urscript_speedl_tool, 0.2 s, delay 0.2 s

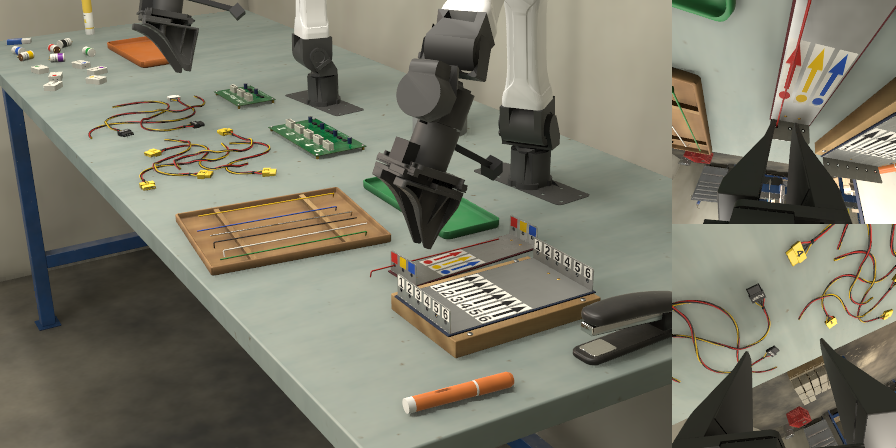R -300 464 1903, -16 93 -33, 36 -26 -90, 75. L 97 543 1247, -37 90 -24, 53 -1 -85, 20. Camera 1406, -1 38 92, 100 3 0

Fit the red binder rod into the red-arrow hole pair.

speedl(in_tool([0.000, 0.000, 0.000, 0.00, 0.00, 0.00]), a=5) # right
rq_move(0) # right
speedl(in_tool([0.005, -0.002, 0.005, 0.00, 0.00, 0.00]), a=5) # left
rq_move(188) # left
